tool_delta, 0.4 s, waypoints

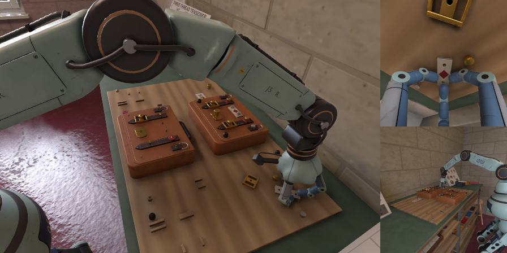R 281 490 336, 19 98 -6, 72 -9 69, 18, tips 0 -19 132, 15 10 132, -12 7 130. Base. Camera 503, 2 63 78, 100 -3 0

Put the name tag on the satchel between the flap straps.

R499500496500500500486t500503499i497496498m500500500 B500500500
